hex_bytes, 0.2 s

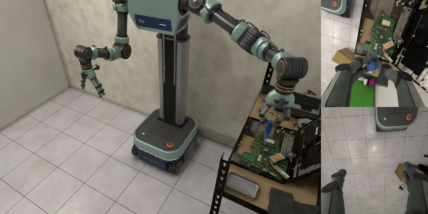R -414 752 1146, 0 100 0, 86 0 -51, 126, tips 0 -75 146, 12 74 147, -12 74 147. L 406 609 677, -2 100 0, 95 2 -30, 9, tips 0 11 144, 12 -15 146, -12 -15 146. Camera 1537, -2 61 79, 100 2 0

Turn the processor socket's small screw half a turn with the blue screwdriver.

80080080080080080000080080080080080080080080080082484D8198BF82E9D0FFF800800800800800800800800800
